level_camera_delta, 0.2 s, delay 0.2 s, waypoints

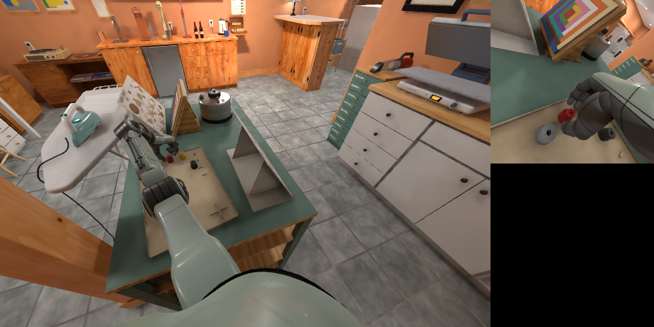R -400 591 648, 0 100 0, 44 0 90, 40, tips 20 27 148, 31 85 150, 8 85 150, -13 48 80. Base. Head 21 45. Camera 638, 0 71 71, 100 0 0

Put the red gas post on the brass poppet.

R499518500500498500501t500499500i500500500m500500500r500500500 B500500500 E503499
